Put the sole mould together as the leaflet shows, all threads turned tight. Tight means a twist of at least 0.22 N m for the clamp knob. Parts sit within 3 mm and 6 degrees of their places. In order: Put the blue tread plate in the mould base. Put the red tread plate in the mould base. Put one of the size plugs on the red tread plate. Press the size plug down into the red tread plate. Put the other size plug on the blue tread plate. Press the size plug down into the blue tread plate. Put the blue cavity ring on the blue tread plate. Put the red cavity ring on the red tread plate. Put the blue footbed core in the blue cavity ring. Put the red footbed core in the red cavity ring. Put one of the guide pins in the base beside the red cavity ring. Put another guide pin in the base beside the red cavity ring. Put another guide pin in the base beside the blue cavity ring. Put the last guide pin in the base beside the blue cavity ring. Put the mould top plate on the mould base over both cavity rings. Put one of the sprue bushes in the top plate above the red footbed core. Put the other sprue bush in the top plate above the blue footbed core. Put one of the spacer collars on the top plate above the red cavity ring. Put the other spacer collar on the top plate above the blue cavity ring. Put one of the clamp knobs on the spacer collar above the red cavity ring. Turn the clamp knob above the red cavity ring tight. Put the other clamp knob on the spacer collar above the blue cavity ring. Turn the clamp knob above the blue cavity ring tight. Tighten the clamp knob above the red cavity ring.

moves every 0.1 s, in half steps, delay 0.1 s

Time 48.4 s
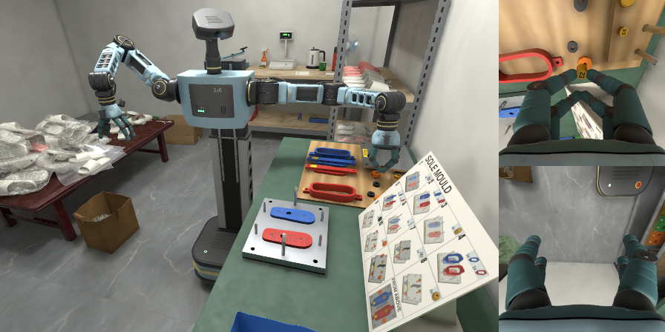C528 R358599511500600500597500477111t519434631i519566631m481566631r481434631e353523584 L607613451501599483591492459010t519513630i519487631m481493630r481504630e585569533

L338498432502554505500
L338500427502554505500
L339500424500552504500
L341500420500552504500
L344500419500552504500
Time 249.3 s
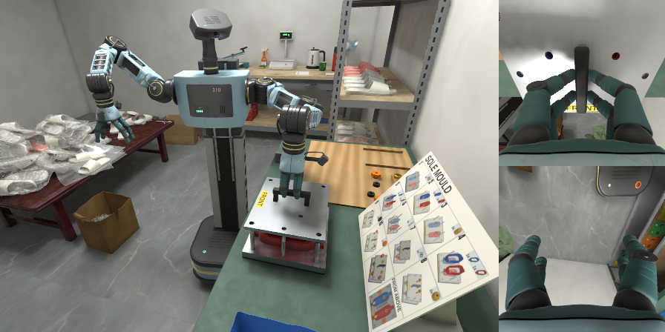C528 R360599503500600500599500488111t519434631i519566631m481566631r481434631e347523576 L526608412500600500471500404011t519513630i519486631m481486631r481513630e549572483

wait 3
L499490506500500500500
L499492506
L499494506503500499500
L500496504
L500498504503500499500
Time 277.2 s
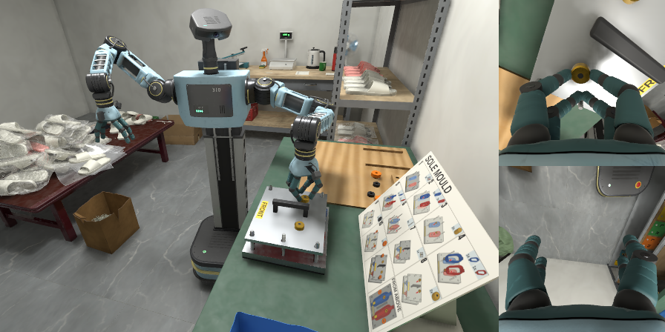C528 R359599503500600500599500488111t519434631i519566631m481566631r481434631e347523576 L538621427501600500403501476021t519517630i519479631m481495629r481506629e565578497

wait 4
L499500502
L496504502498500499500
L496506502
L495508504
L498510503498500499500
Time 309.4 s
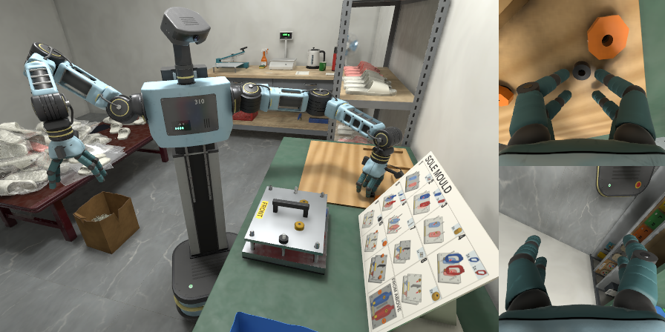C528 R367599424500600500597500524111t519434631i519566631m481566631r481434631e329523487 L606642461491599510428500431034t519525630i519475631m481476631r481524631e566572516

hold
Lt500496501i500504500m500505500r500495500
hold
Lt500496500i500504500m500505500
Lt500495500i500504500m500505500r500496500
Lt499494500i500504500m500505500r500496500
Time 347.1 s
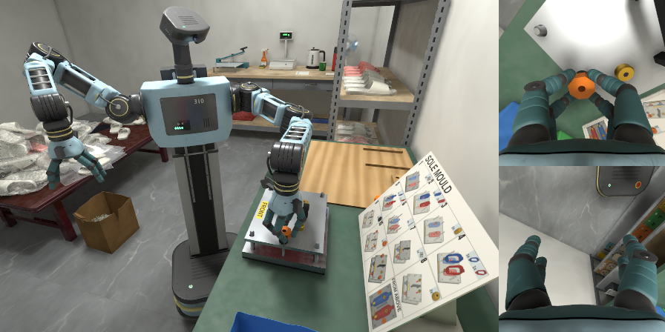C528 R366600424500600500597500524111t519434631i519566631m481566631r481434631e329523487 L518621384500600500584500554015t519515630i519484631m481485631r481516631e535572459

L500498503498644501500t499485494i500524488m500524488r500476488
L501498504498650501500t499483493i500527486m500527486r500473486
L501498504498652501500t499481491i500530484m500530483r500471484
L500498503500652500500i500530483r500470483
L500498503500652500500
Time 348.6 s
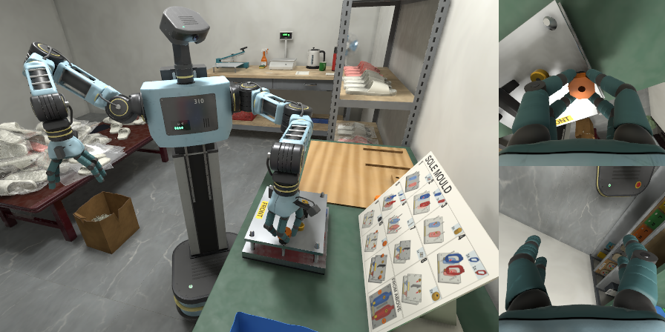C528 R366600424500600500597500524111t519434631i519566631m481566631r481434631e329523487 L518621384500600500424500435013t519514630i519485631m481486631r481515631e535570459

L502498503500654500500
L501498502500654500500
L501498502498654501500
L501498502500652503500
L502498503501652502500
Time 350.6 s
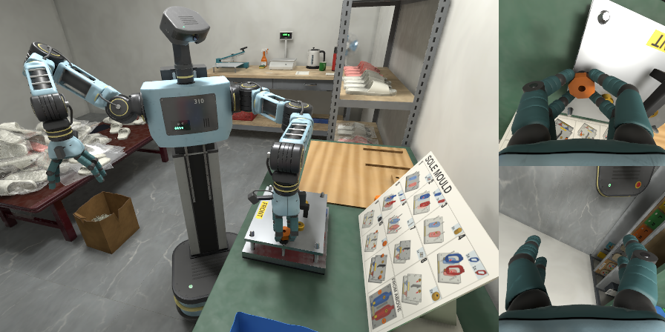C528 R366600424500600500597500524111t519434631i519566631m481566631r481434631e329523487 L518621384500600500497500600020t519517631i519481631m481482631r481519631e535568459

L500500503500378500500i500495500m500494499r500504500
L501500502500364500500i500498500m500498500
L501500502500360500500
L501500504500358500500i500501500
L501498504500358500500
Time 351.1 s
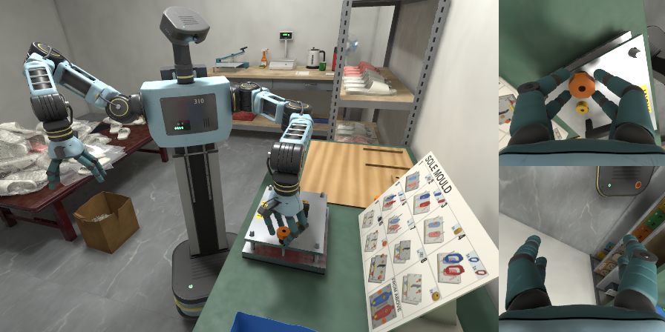C528 R366600424500600500597500524111t519434631i519566631m481566631r481434631e329523487 L518621384500600501424499565032t519524631i519476631m481476631r481524631e535569459

L501498504499358498500
L501498502499358498500
L501500502500358500500
L501500502500358500500
L500498503500358500500
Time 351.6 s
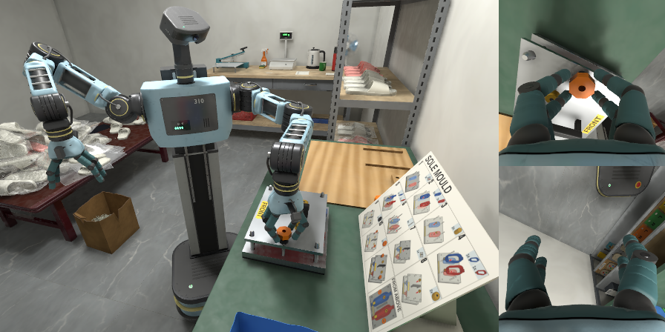C528 R366600424500600500597500524111t519434631i519566631m481566631r481434631e329523487 L518621384500600500403500474031t519524631i519476631m481476631r481524631e535569459

L500498503500358500500
L500498503500358500500
L501500504500358500500
L501500504502358499500
L501500504502358499500
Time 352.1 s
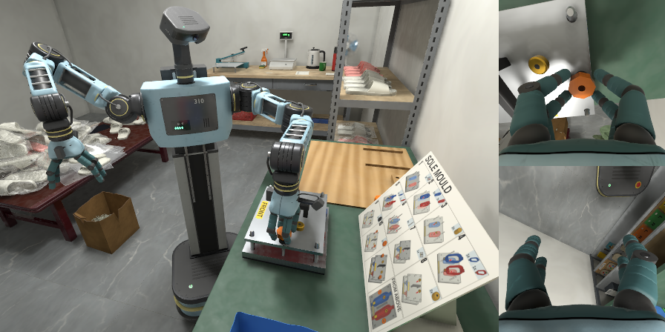C528 R366600424500600500597500524111t519434631i519566631m481566631r481434631e329523487 L518621384500600500466500406031t519524631i519477631m481476631r481524631e535570459

L501498502500358500500
L501498502500358500500
L501498502500358500500
L500500503500358500500
L500500503500358500500
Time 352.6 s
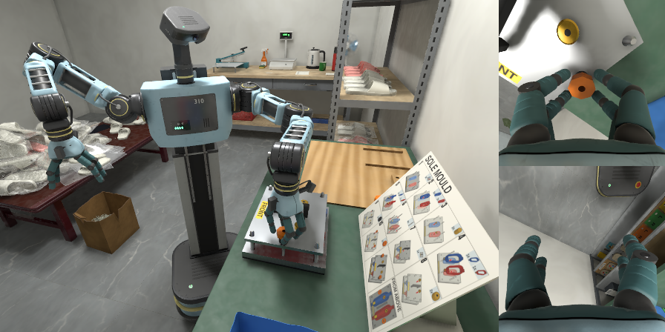C528 R366600424500600500597500524111t519434631i519566631m481566631r481434631e329523487 L518621384500600500559500419031t519524631i519477631m481476631r481524631e535570459

L500498503500358500500
L500498503500364500500
L500498503500400500500
hold
hold
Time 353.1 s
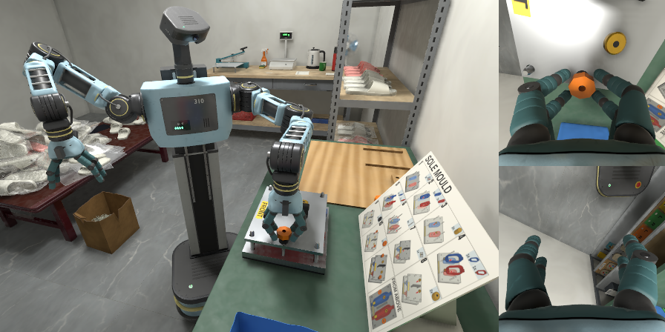C528 R366600424500600500597500524111t519434631i519566631m481566631r481434631e329523487 L518621384500600500600500493031t519524631i519477631m481476631r481524631e535571459

hold
L502500503500498500500
hold
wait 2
L500498503500506500500t500496500i500505500m500505500r500495500
L500498503500512500500
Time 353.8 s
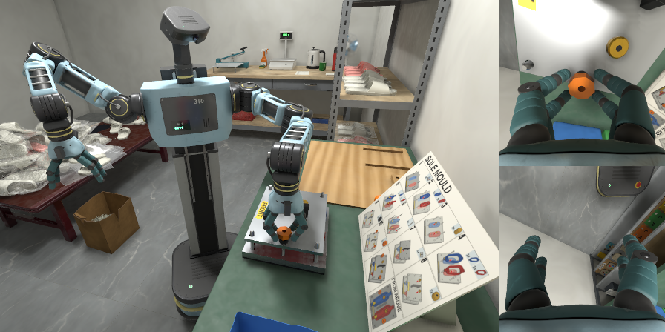C528 R366600424500600500597500524111t519434631i519566631m481566631r481434631e329523487 L518621384500600500600500498031t519524631i519477631m481476631r481523631e535571459

L500498503500516500500t500496500m500505500r500495500
L500498503500514500500t500496500i500505500m500505500r500495500
L501500502500514500500t500496500i500505500m500505500r500495500
L501500502500512500500t500496500m500501500r500499500
L501500502500512500500t499500500i500501499m500502499r500498499
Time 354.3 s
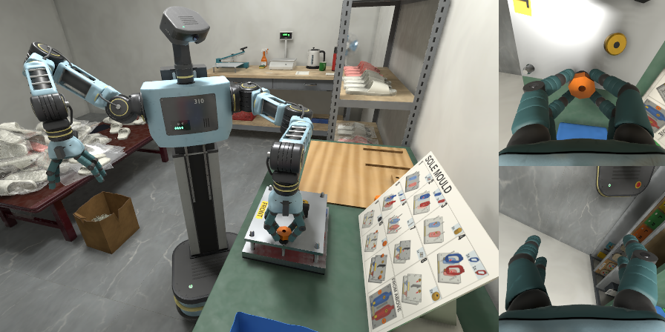C528 R366600424500600500597500524111t519434631i519566631m481566631r481434631e329523487 L518621384500600500600500490020t519518631i519482631m481482632r481519632e535571459

L500500503500520500500t499493498i500513495m500514495r500486495
L500500503500552500500t500487495i500523490m500523490r500476490
L501498502500590500500t500486494i500523489m500523489r500476489
L502498503498620501500i500522490m500521490
L502498503498634501500i500523489m500522489r500476488
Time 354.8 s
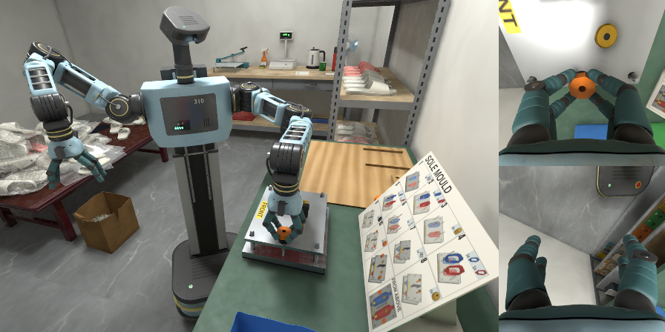C528 R366600424500600500597500524111t519434631i519566631m481566631r481434631e329523487 L518621384500600501591500458014t519515630i519485630m481486630r481516631e535571459

L502498503498638501500t499486494i500526487m500524488r500473487
L501498502500640500500t499484493i500528485m500527486r500471485
L501498502500640500500t499483492i500530483m500528484r500470483
L500498503500642500500
L500498503498642501500
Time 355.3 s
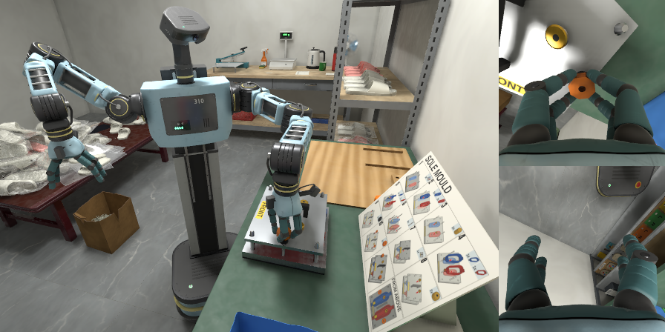C528 R366600424500600500597500524111t519434631i519566631m481566631r481434631e329523487 L518621384500600501520501402013t519514629i519485630m481486630r481516631e535570459

L500498503498642501500i500529484r500470484
L500498503498640501500
L500498503498640501500
L500498503500640500500
L500498503500642500500
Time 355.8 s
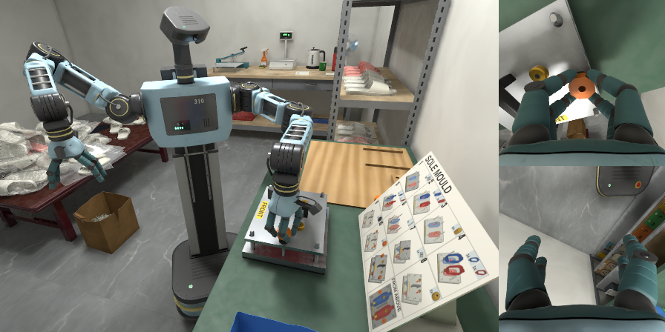C528 R366600424500600500597500524111t519434631i519566631m481566631r481434631e329523487 L518621384500600500431500428013t519514629i519485630m481486630r481516631e535570459

L500498503500642500500
L500498503498642501500
L500498503498640501500
L500498503498640501500
L500498503500640500500
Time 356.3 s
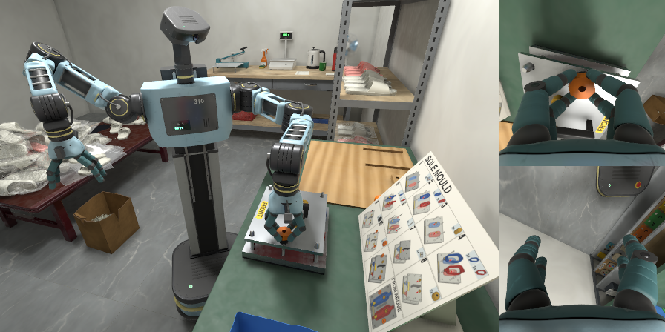C528 R366600424500600500597500524111t519434631i519566631m481566631r481434631e329523487 L518621384500600500401500515013t519514629i519485630m481486630r481516631e535569459

L500498503500642500500
L500498503500642500500
L500498503501642502500
L501498504501640502500
L501498504501634502500
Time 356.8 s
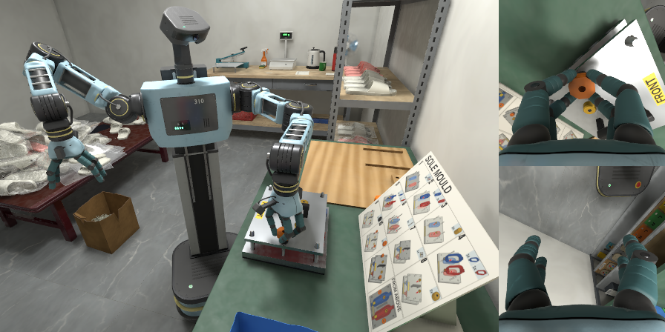C528 R366600424500600500597500524111t519434631i519566631m481566631r481434631e329523487 L518621384500600500456500590013t519514629i519485630m481486630r481516631e535569459

L501498504500598500500
hold
L501498504500522500500
Lt500490496i500522490m500520491r500478490
Lt500489496i500522489m500521490r500477489
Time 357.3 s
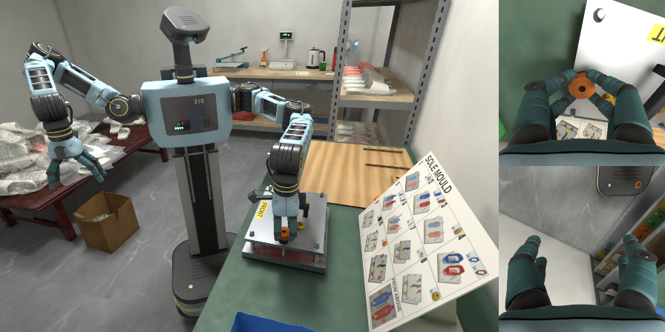C528 R366600424500600500597500524111t519434631i519566631m481566631r481434631e329523487 L518622384500600500507500600013t519514629i519485630m481486630r481516631e536568459

Lt500487495i500526487m500524488r500474487
L500498503500498500500t499493498i500514495m500513495r500486495
L500498503500492500500t499500500i500500501m500500499r500499500
L501498504500486500500t500502500i500498500m500498500r500502500
L501498504500482500500t500504500i500496500m500496500r500504500
L501498502500460500500t500506500i500494500m500494500r500506500
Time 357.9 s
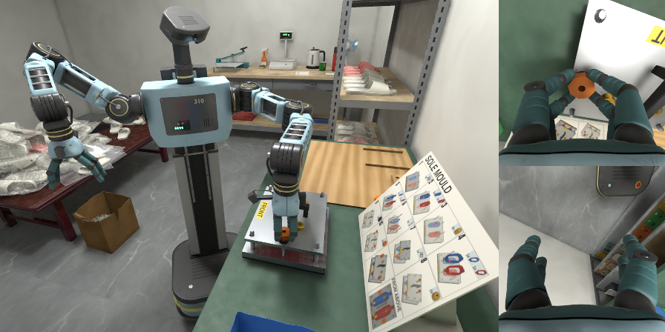C528 R366600424500600500597500524111t519434631i519566631m481566631r481434631e329523487 L518621384500600500503500600017t519516630i519483631m481483631r481518631e535568459

L501498502500424500500t499508501i500493500m500494500r500507500
L501498502500390500500t499505501i500495500m500495500r500504500
L500500503500370500500i500498500
L500500503500362500500m500499500
L500500503500360500500
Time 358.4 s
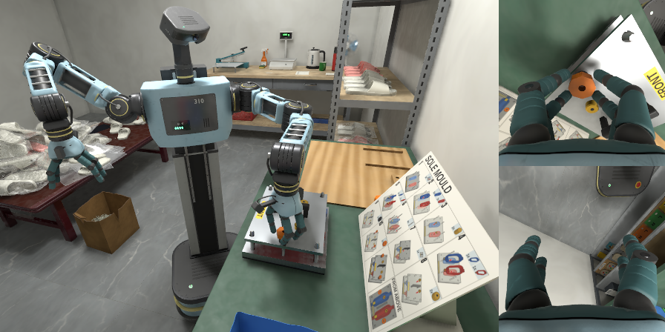C528 R366600424500600500597500524111t519434631i519566631m481566631r481434631e329523487 L518621384500600501446499584031t518524631i519476631m481476631r481524631e535569459

L500498503500358500500
L500498503500358500500
L502498503499358498500
L502498503499358498500
L502498503500358500500
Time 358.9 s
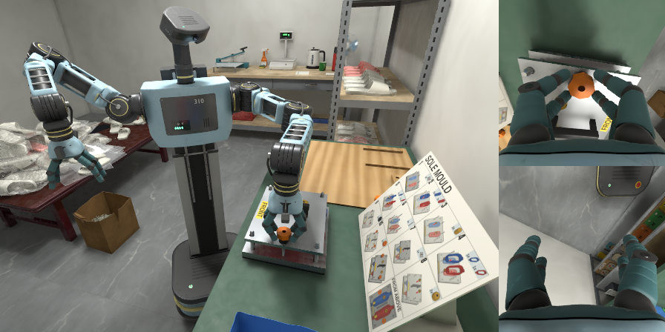C528 R366600424500600500597500524111t519434631i519566631m481566631r481434631e329523487 L518621384500600500400500504031t518524631i519476631m481476631r481524631e535569459

L500500503500358500500
L500500503500358500500
L500500503502358499500
L500498503502358499500
L500498503500358500500
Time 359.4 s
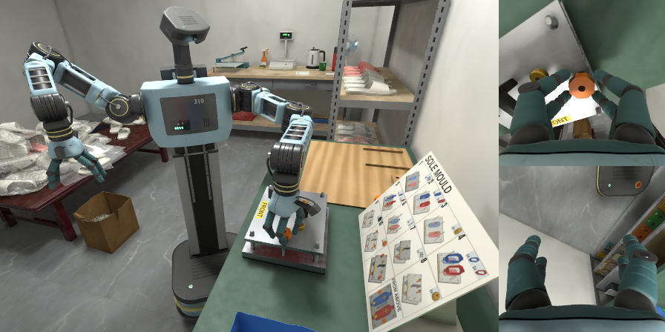C528 R366600424500600500597500524111t519434631i519566631m481566631r481434631e329523487 L518621384500600500440500420031t518524631i519476631m481476631r481524631e535570459

L500500503500358500500
L502500503500358500500
L502500503500358500500
L501498502500358500500
L500498503500358500500
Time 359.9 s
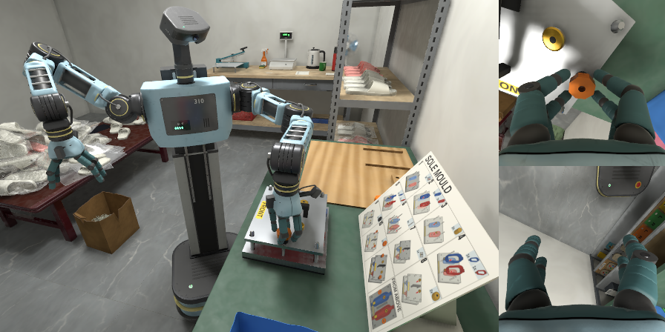C528 R366600424500600500597500524111t519434631i519566631m481566631r481434631e329523487 L518621384500600500523500403031t518524631i519476631m481476631r481524631e535570459

L500498503500358500500
L500498503502358499500
L501498502500358500500
L501500502500380500500
L500500503500422500500
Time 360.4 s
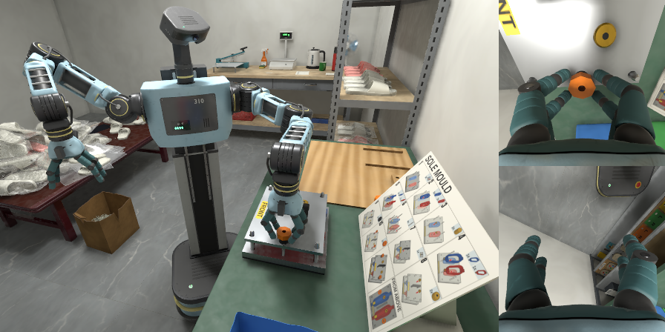C528 R366600424500600500597500524111t519434631i519566631m481566631r481434631e329523487 L518621384500600500596500473031t518524631i519476631m481476631r481524631e535571459

hold
hold
L501498504500496500500
hold
hold
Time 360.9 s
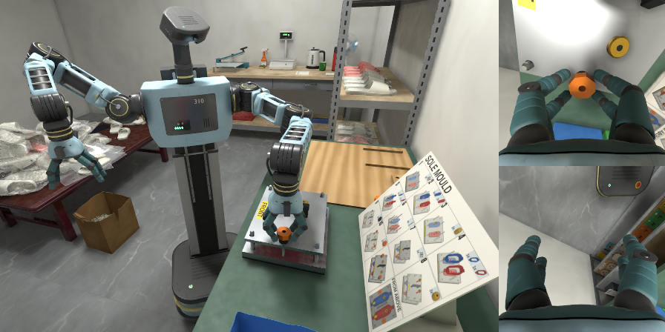C528 R366600424500600500597500524111t519434631i519566631m481566631r481434631e329523487 L518621384500600500600500498031t518524631i519476631m481476631r481524631e535571459

L501500502
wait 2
L500498503500506500500t500495500i500505500m500504500r500495500
L500498503500512500500
L500498503500516500500t500495500i500505500m500504500r500495500
L501498502500514500500t500495500i500505500m500504500r500495500
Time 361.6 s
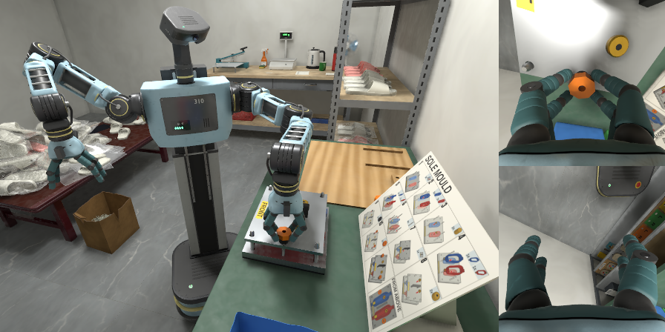C528 R366600424500600500597500524111t519434631i519566631m481566631r481434631e329523487 L518621384500600500600500495024t518520631i519480631m481479631r481520631e535571459

L501500502500514500500t500497500i500505500m500504500r500495500
L500500503500512500500t500501500i500501500m500504500r500495500
L500500503500512500500t500498499i500502499m500501500r500498499
L500500503500520500500t500490497i500514495m500512496r500487495
L501500502498552501500t500483494i500523490m500521491r500477490
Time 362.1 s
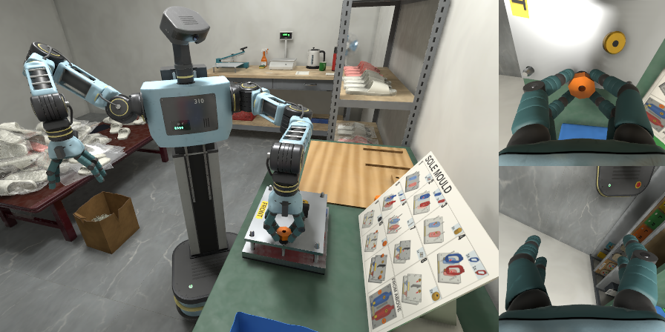C528 R366600424500600500597500524111t519434631i519566631m481566631r481434631e329523487 L518621384500600501599500486020t518518631i519482631m481482631r481518632e535571459

L500498503498590501500i500523489m500521490r500476489
L500498503498618501500m500519491
L500498503500632500500t500486494i500524489m500521491r500477489
L500498503500638500500t500485493i500526487m500523489r500474487
L500498503500640500500t499483491i500529484m500526486r500471484
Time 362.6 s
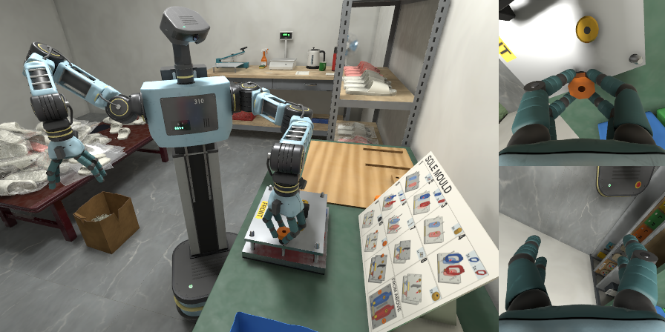C528 R366600424500600500597500524111t519434631i519566631m481566631r481434631e329523487 L518622384500600500570500429014t519514630i519484631m481485630r481516631e535571459

L500498503498640501500t499482491i500530483m500527485r500470483
L500498503498640501500t499483492
L500496503498640501500
L500496503500640500500
L500498503500640500500
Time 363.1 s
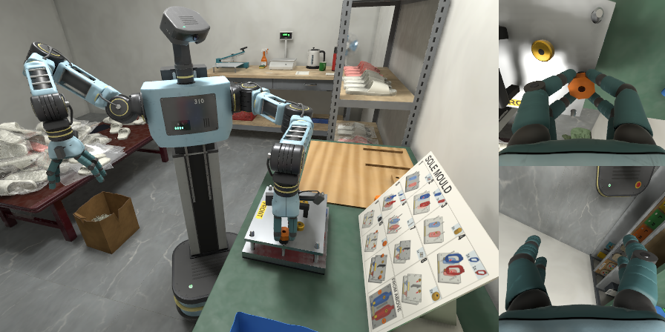C528 R366600424500600500597500524111t519434631i519566631m481566631r481434631e329523487 L518622384500600500482500402013t519513630i519484630m481485630r481515631e535570459

L501498504500640500500
L501498504498640501500
L501498504498640501500
L501496504498640501500
L500496503498640501500
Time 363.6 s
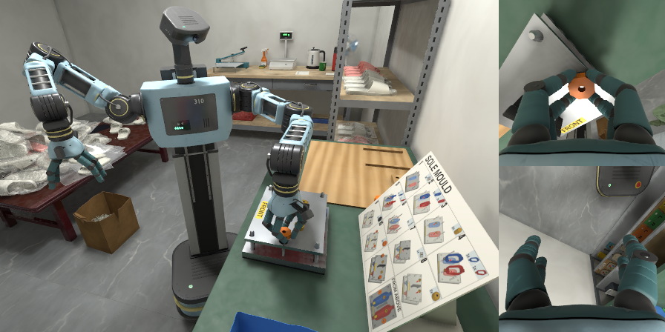C528 R366600424500600500597500524111t519434631i519566631m481566631r481434631e329523487 L518622384500600500409500458013t519513630i519484630m481485630r481515631e535570459

L501498502500640500500
L501498502500640500500
L501498502500640500500
L501498502498634501500
L501496502498598501500
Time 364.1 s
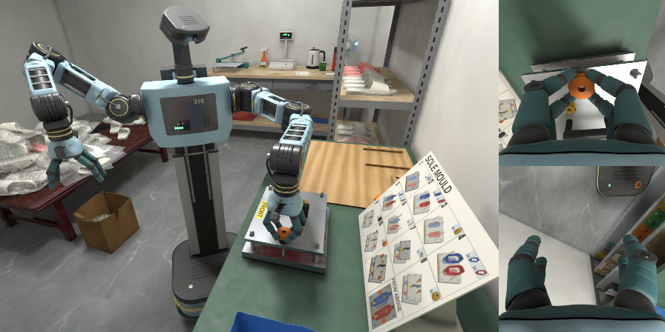C528 R366600424500600500597500524111t519434631i519566631m481566631r481434631e329523487 L518622384500600500413500549013t519513630i519485630m481485630r481515631e535569459

L501496502500558500500
hold
hold
hold
hold
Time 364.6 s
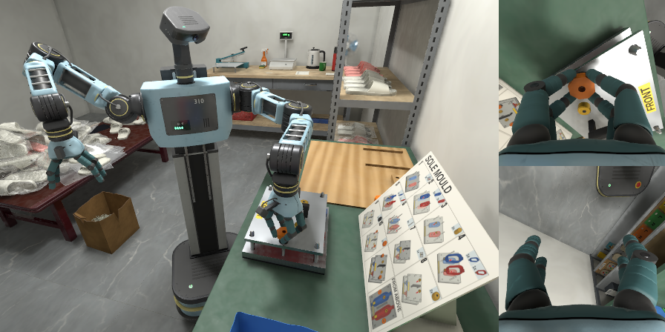C528 R366600424500600500597500524111t519434631i519566631m481566631r481434631e329523487 L518622384500600500435500576013t519513630i519485630m481485630r481515631e535569459

Lt499492497i501516494m500514494r501484493
L500494503t500499500i500499500m500499500r500499500
Lt500502500i500498500m500498500r500502500
L500490503t500503500i500496500m500496500r500504500
L502472503t500508500i500493500m500493500r500508500
L503448508500498500500t499510500i500492500m500491500r500508499
L517424525500488500500i500495500
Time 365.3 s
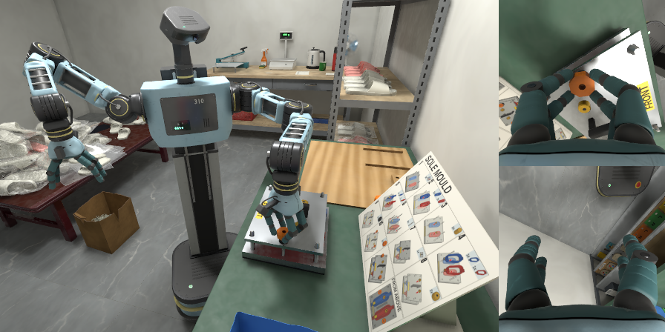C528 R366600424500600500597500524111t519434631i519566631m481566631r481434631e329523487 L518619384500600500435500576025t519520630i519479631m481479630r481522631e535568459

L533412550500476500500t499504500m500497500r500502500
L559430583500458500500
L578458612501446502500t500499501m500501501
L593484628501436502500
L600496635501432502500
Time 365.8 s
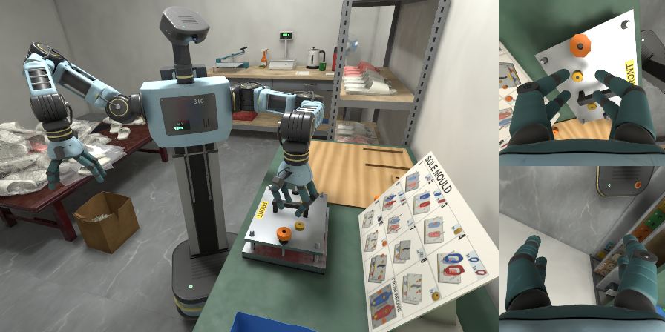C528 R366600424500600500597500524111t519434631i519566631m481566631r481434631e329523487 L525607394500600499422501563034t518526631i519475631m481475631r481525631e546564467

L606500633501430502500
L610500627503428500500
L616500623503428500500
L623500615503426500500
L630502604503426500500
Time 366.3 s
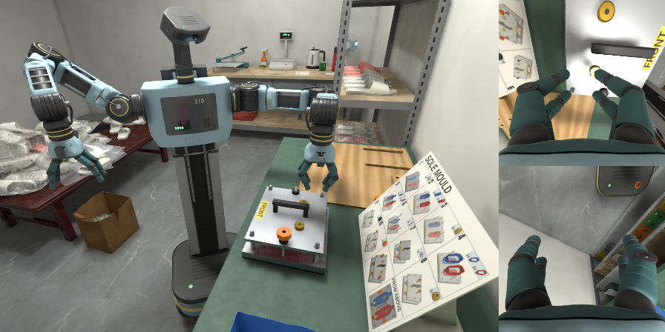C528 R366600424500600500597500524111t519434631i519566631m481566631r481434631e329523487 L548606421500600499401500516033t519525631i519475631m481475631r481525631e562565493

L639502593503426500500
L646500579502426499500
L652500567502428499500
L655502555502428499500
L658506545502430499500
